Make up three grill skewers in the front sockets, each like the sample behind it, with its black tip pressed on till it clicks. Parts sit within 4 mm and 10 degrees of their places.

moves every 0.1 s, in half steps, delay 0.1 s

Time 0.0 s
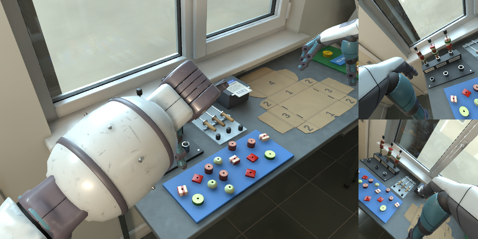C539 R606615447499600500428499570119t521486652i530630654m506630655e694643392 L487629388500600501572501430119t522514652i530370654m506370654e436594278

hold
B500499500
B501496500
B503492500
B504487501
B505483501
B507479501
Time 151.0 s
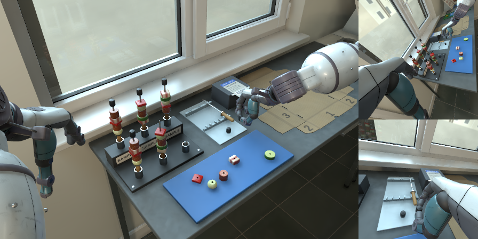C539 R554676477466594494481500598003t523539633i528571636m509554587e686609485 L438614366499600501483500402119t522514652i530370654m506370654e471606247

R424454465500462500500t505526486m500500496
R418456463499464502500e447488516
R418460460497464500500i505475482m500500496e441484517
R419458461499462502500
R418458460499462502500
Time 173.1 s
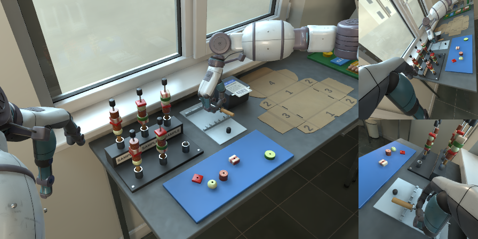C539 R536683498526597497423519440000t525547633i530564635m509554582e645611490 L437615366499600501483500402119t522514652i530370654m506370654e471607248

R483482465508482530500
R483480465506482529500e534500500
R483480468506482529500
R483480468506480529500
R485484467506480529500
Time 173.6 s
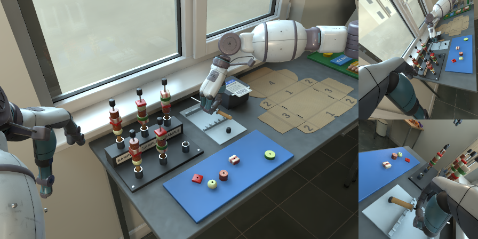C539 R529677489496600508433503426000t525547633i530564635m509555579e656613489 L437615366499600501483500402119t522514652i530370654m506370654e471607247

R485482467505482531500
R486482468506482529500
R485482469506482529500
R483484468506482529500
R485484467506480529500e521512495
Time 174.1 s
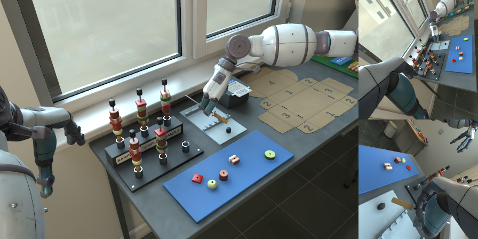C539 R524672481470595511446492416000t525547633i530564635m509555579e661616489 L437615366499600501483500402119t522514652i530370654m506370654e471607247

R485482467506480529500e518512496
R483482468506482529500e516518495
R485486467506482529500e515524493
R483484468506480529500e513524492
R483486468508480530500
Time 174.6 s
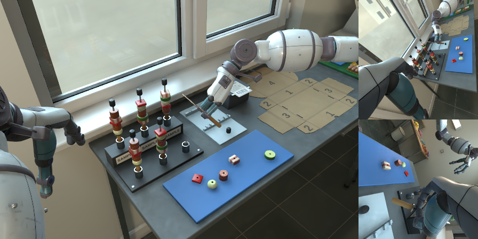C539 R519667472444582510465486407000t525547633i530564635m509555579e666620487 L437615366499600501483500402119t522514652i530370654m506370654e471607248

R481490469508482530500
R479496468506482529500
R478494469506480529500
R478496469506480529500
R478498469506482529500e491540486
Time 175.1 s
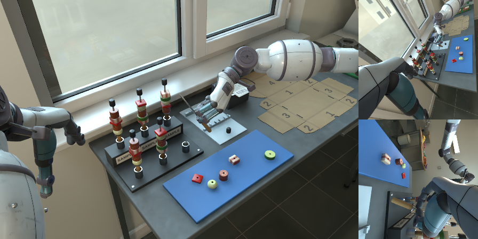C539 R512664463422563502486486402000t525547633i530564635m509555579e666630484 L437615366499600501483500402119t522514652i530370654m506370654e471607247

R478498469508482530500e488540486
R478496469508482530500t502508496m500500499e485544484
R478498469506482529500e481548482
R477496471506482529500e477544481
R479498475506484526500e476540482
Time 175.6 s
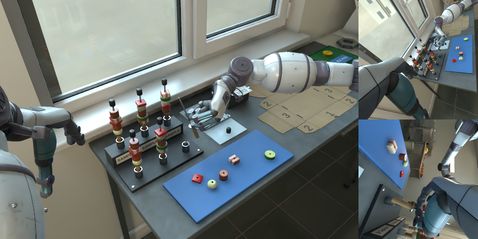C539 R505662453408537490508493401000t525547633i530564635m509555579e661644479 L437615366499600500483500402119t522514652i530370654m506370654e471607248

R482498480505486521500
R489500485504490515500
R493500490503494510500
hold
hold
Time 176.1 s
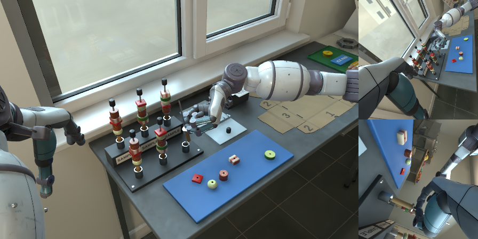C539 R502661449405526483517498402000t525547633i530564635m509555579e658649476 L437615366499600500483500402119t522514652i530370654m506370654e471607248

hold
R500500500
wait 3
R500500500498500503500
R500502500495500511500
R503506500491500516500e506552467
R502506501489500519500e503570455
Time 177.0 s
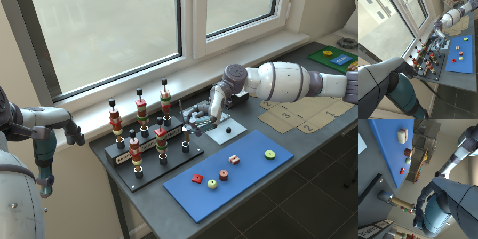C539 R502661449404523482517497402000t525547633i530564635m509555579e658652475 L437615366499600501483500402119t522514652i530370654m506370654e471607248

R502508501491500516500e500564456
R500508500495502511500e499546467
R501506498e499530477
R500510497e496524482
R500510500e495520484
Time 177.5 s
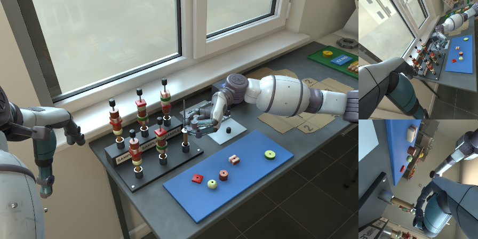C539 R502663449402510482518493402000t525547633i530564635m509555579e658665466 L437615366499600501483500402119t522514652i530370654m506370654e471607248

R500514500e496518485
R499510502e493518485
R500512500e493518485
R500512500e495518484
R500510500e495518484
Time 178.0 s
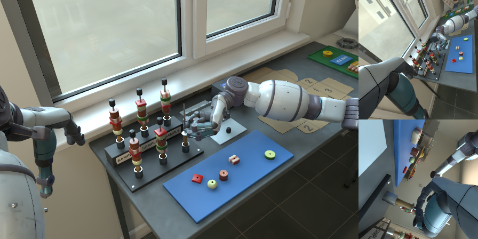C539 R502666449402510482518493402000t525547633i530564635m509555579e657671461 L437615366499600500483500402119t522514652i530370654m506370654e471607248

R498510499e495516486
R500512500t503509496
R500510500
R500510500
R500512500
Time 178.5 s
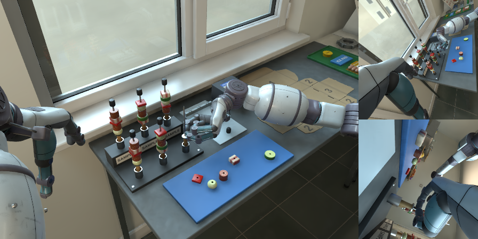C539 R502669449402510482518493402000t525547633i530564635m509555579e656674458 L437615366499600501483500402119t522514652i530370654m506370654e471607248

R500512500
R500508500
hold
hold
Re503488512
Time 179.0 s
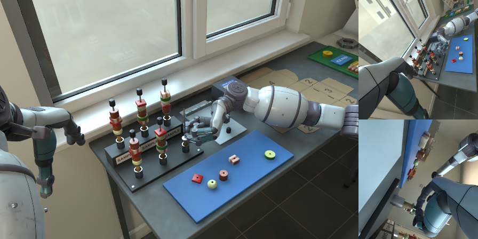C539 R502671449402510482518493402000t525547633i530564635m509555579e656675457 L437615366499600501483500402119t522514652i530370654m506370654e471607248

Re509470529
R500502500e512456538
Re511452540
R500502500e507452537
Re505456534
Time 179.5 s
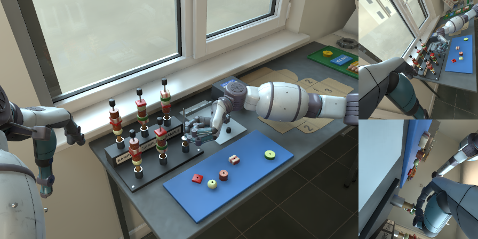C539 R502671449402510482517493402000t525547633i530564635m509555579e658667465 L437615366499600500483500402119t522514652i530370654m506370654e471607248

hold
hold
hold
R502502501t503507496i500493496
R503502500500498500500t501503499i500497499
R503502500t500499500i500501500e498514489
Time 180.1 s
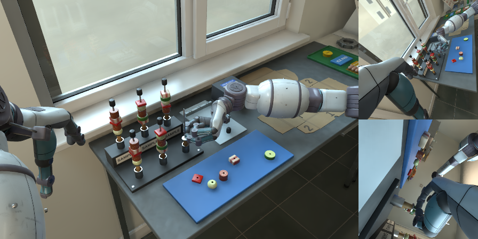C539 R502671449402510482517493402000t525547633i530564635m509555579e659661469 L437615366499600501483500402119t522514652i530370654m506370654e471607248

Re499520484
R502502501t500499500i500501500
R506500502t500499500i500501500e504516488
R520500500t500497500i500504500m500499502e518522481
R532502496500502497500t499494500i498509500m500499507e530520479
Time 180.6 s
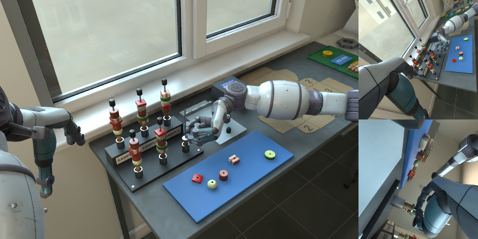C539 R503671449402511481518493402000t525546633i530565635m509555579e660665466 L437615366499600501483500402119t522514652i530370654m506370654e471607248

R528500496501506488500t500491500i498511500m500500507e530506492
R515500493504510478500t499490500i497512500m500500508e523482512
R507500493505512469500t500489501i498511500m499500507
R507500490505514466500t500489501i498511500m499500506
R508502489505516466500t500489503i498511500
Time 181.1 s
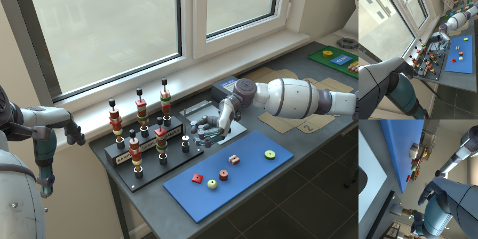C539 R509672448404525488510493401014t524533633i527581635m509554589e666663467 L437615366499600501483500402119t522514652i530370654m506370654e471607248

R509502487505516469500t498491506i498509502
R508500486505516469500t499495503
R506502485505518469500t500499500e493436537
R506502485507520470500t501501497
R509502484507520470500
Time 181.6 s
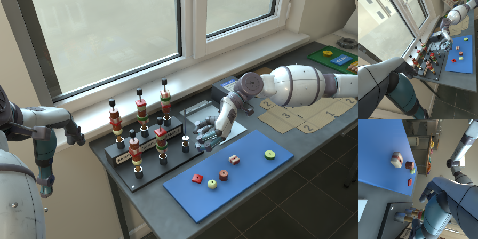C539 R511674445415553505492497400032t523522638i524593637m508555592e668647477 L437615366499600500483500402119t522514652i530370654m506370654e471607248

R509502484504522471500t500501498
R508502486506524472500
R507504483506524472500
R507502483504526474500
R507502483503528475500
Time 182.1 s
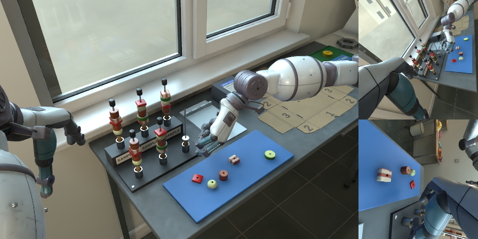C539 R514676442435572525472507404030t524523635i524593637m508555592e662637482 L437615366499600500483500402119t522514652i530370654m506370654e471607248

R507504483504528478500
R507504483502530480500
R509504484500532480500
R510502483498532482500e461504499
R510502483499532484500e462504497
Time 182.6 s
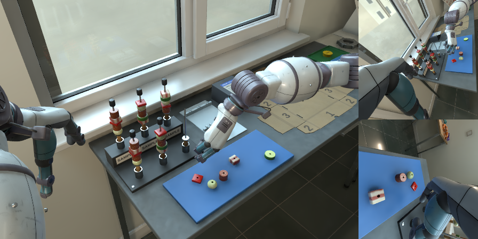C539 R517677438460582541449517416030t524523635i524593637m508555592e652637482 L437615366499600500483500402119t522514652i530370654m506370654e471607248

R510504480497534488500e467510494
R510504480494534488500
R511506481491534489500
R510504483489534492500
R510504483486532495500
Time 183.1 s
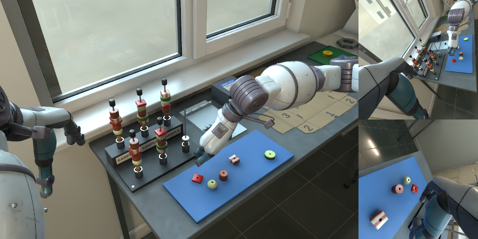C539 R521679433484588545427521435030t524523635i524593637m508555592e644640481 L437615366499600500483500402119t522514652i530370654m506370654e471607248

R512504484485532497500
R513504485481530499500
R512504487480530500500
R512504487478528499500
R512504487476526500500
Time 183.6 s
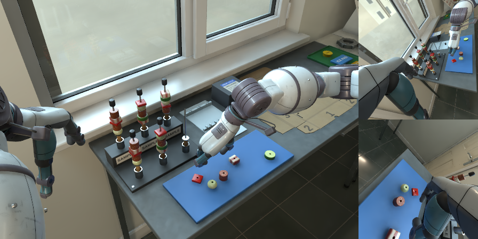C539 R525680428499594533411514456030t524523635i524593637m508555592e644646478 L437615366499600501483500402119t522514652i530370654m506370654e471607248

R512504487474526501500
R512504487474524501500
R513504489474522501500
R514504491472522502500
R513504489470522501500
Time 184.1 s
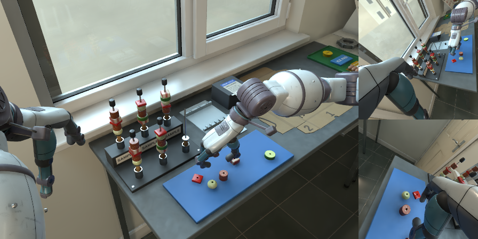C539 R529681423503600507403505478030t524523635i524593637m508555592e653652475 L437615366499600501483500402119t522514652i530370654m506370654e471607247

R513504489470520501500e537510493
R513504489469518502500e542508493
R511504491469516502500
R510506490473514500500
R509504491476512500500
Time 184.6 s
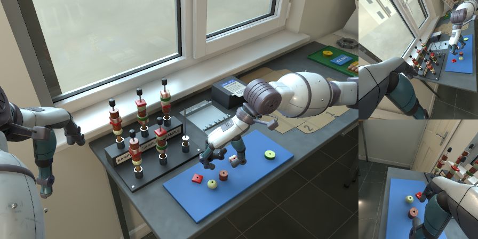C539 R532682419501598480400500494030t524523635i524593637m508555592e661654473 L437615366499600501483500402119t522514652i530370654m506370654e471607248

R506504495483508500500
R502502497490504500500
R501500498494502501500
hold
hold
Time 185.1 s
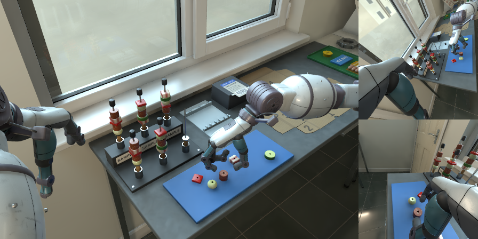C539 R533683417499594466400499500030t524523635i524593637m508555592e666656472 L437615366499600501483500402119t522514652i530370654m506370654e471607248

hold
hold
R497512498t500503498i500497498
R492524497500498497500t500505498i500496498
R492532497
R493532500i500496500
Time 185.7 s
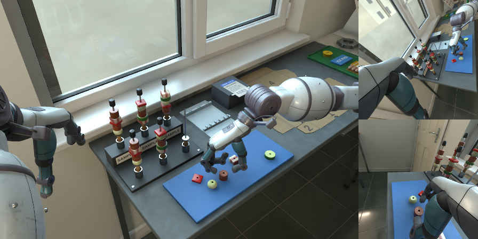C539 R532686417500594466400500500025t524526633i525590635m508555592e665657471 L437615366499600500483500402119t522514652i530370654m506370654e471607248

R496526499t501504500i501495500
R498516499i501495500
R500508500i501495500
Rt500502500i501495500
Rt499502500i500495500
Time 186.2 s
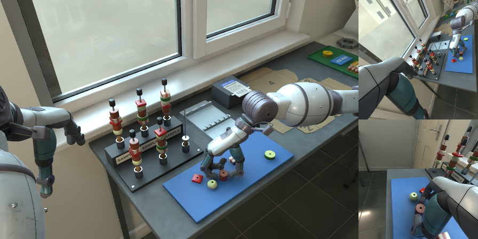C539 R531691417501594466400500499017t525531633i526583635m508555592e665660469 L437615366499600501483500402119t522514652i530370654m506370654e471607248

Rt499503500i500495500
R500496500t499504500i500495500
R500488500t500504500i501495500
R500470500500502500500t501500500i500499499
R499452502t501501499i501497498m500500498
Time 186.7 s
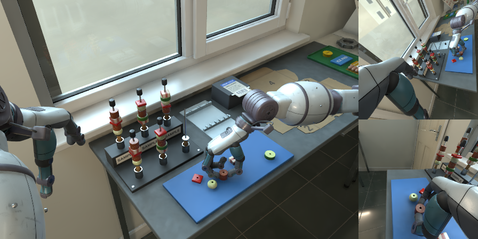C539 R531689417501594466400501500011t524535634i526577636m508555592e665659470 L437615366499600500483500402119t522514652i530370654m506370654e471607248

R493432510500506500500t501504498i501496497m501500496
R485418521500510500500
R473416537500510500500t500505498i501494498m500500496e468466524
R462422549500510500500m500500496e461464523
R456424557500510500500m500500496
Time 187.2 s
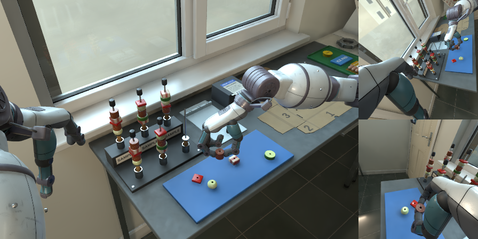C539 R527669423498594466400500507009t525536633i527577635m509555587e660653474 L437615366499600501483500402119t522514652i530370654m506370654e471607248

R456424557500510500500m500500496
R457424556500512500500
R458424558500512500500m500500496
R455434562500512500500
R452446566503512500500
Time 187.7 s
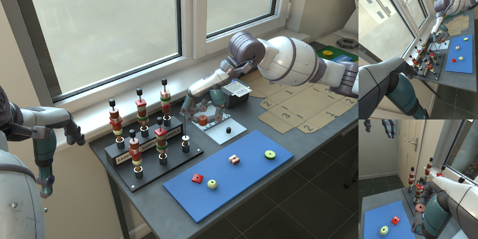C539 R515648439494594466402500517009t524536633i527576635m509555581e647644479 L437615366499600500483500402119t522514652i530370654m506370654e471607248

R455466566503510500500m500501498
R461484561502508501500
R472496546500506500500
R483500527500504500500
R492502511
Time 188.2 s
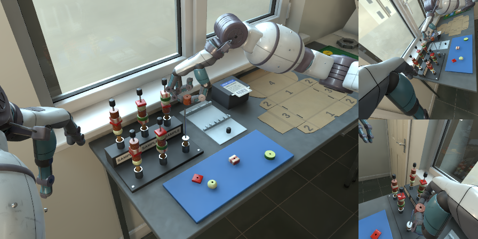C539 R505642454492594466403501525009t524536633i527576635m509556579e638639481 L437615366499600500483500402119t522514652i530370654m506370654e471607248

hold
hold
R500500500502500501500
hold
hold
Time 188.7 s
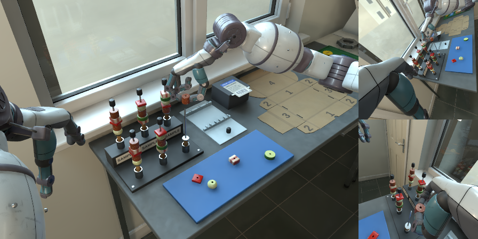C539 R504642455492594467403500525009t524536633i527576635m509556579e637639481 L437615366499600501483500402119t522514652i530370654m506370654e471607247

R499500492e500496503
R497500480
R496500478
R496502478
R496506485
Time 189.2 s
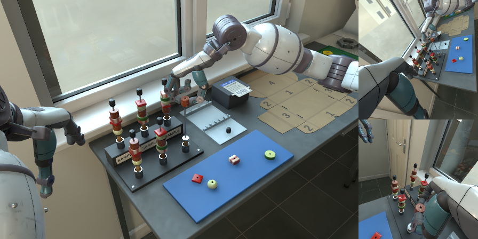C539 R503642451492594467403500525009t524536633i527576635m509556579e637639481 L437615366499600500483500402119t522514652i530370654m506370654e471607248

R499510492
R500514497
R500520500
R502536501
R502558501
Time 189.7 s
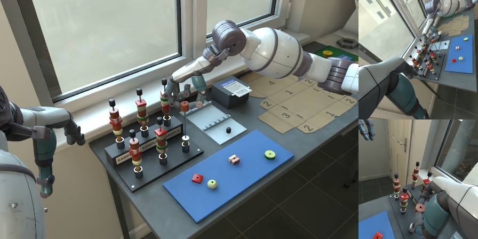C539 R503646450492594467403500525009t524536633i527576635m509556579e637641480 L437615366499600501483500402119t522514652i530370654m506370654e471607248

R500582500
R500594500
R500592500e523534485
R500578500e519526487
R500556500
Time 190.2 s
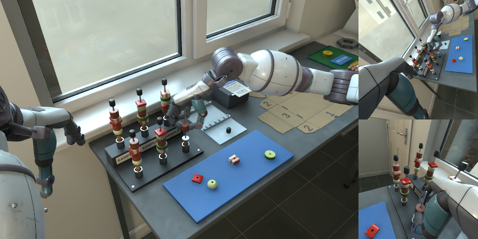C539 R503669450492594467403500525009t524536633i527576635m509556579e642650476 L437615366499600501483500402119t522514652i530370654m506370654e471607248

R498534499
R498518499
hold
hold
R503498500t500503499i500495498
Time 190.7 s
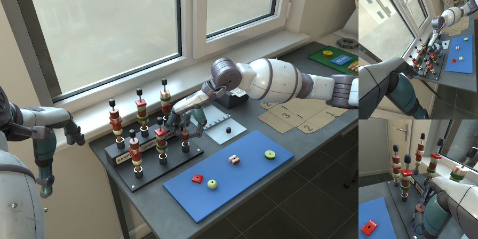C539 R503676450492594467403500525009t524536633i527576635m509556579e643653474 L437615366499600501483500402119t522514652i530370654m506370654e471607248

Rt500501500i500498500
R500498500t500499500i501500500
Ri500501500
R500498500t500499499
R500494500t500499499i500501499
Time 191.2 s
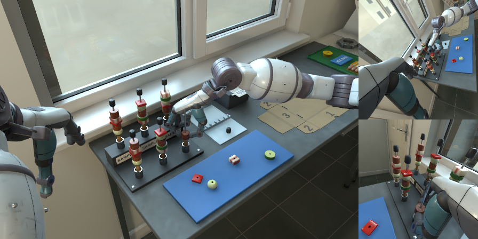C539 R503675450492594467403500525011t524535633i527578636m509556579e644653474 L437615366499600501483500402119t522514652i530370654m506370654e471607248

R500478500t500497500i500503499
R500460500t500493501i499509499m500499504
R500434500t500490501i499511500m500500507
R500414500t499490505i498511501m500500507
R500406497t499493505i498508503m500500507
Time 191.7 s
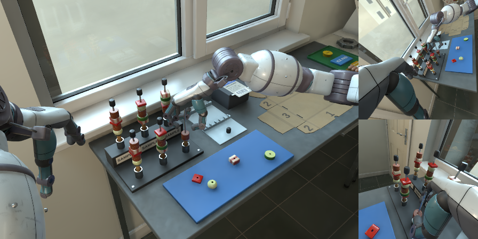C539 R503664450491594467403500525026t524526633i526588635m509555584e642650476 L437615366499600500483500402119t522514652i530370654m506370654e471607248

R502410494t499497503m500499506e479458519
R506430482t500500499m500499505
R510454465500502500500t500501499m500500503
R515488442m500500502
R518514427498504499500
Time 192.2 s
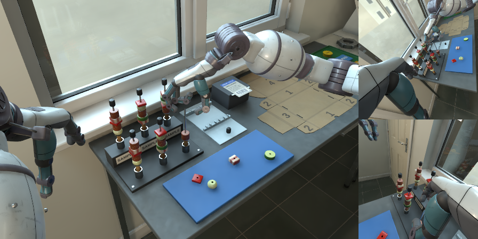C539 R505645444491594468404500526032t523522636i524595638m509554592e637642479 L437615366499600500483500402119t522514652i530370654m506370654e471607248

R520540421498504499500
R521552424
R519566432499502502500
R517574443499504502500
R514584456e524542478
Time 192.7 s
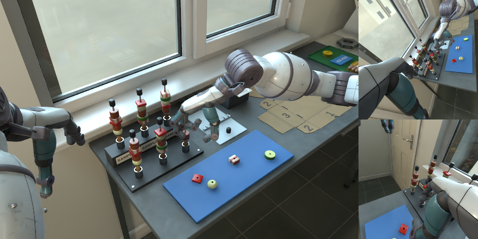C539 R510659424489594467404500529032t523522637i524595638m509554593e639650475 L437615366499600501483500402119t522514652i530370654m506370654e471607248

R512588467500502500500e526538477
R508580479500504500500e524536478
R506566485e520530480
R504548491
R502528494
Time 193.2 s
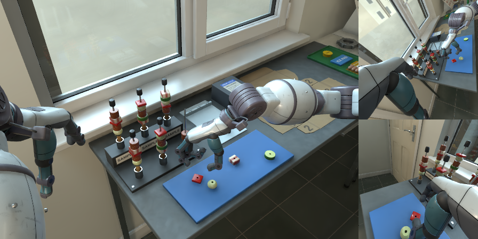C539 R512680417489594468405500532032t523522637i524595638m509554593e646662468 L437615366499600501483500402119t522514652i530370654m506370654e471607248

R501514498
hold
R500500500
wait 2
R496512499t501503497i501496497
R492526501t501505497i501495497
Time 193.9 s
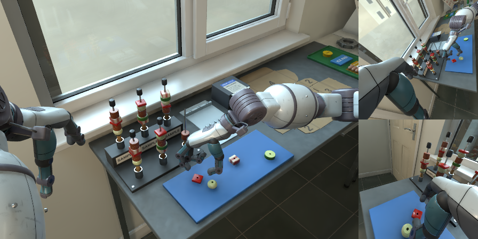C539 R512682416489594468405500532032t523522636i524594638m509554593e647663468 L437615366499600501483500402119t522514652i530370654m506370654e471607248

R492536501498500499500i501495498
R494538501i500496500
R497530500i501495500
R498520499t500501500i501495500
R500510500t500504500i501495500
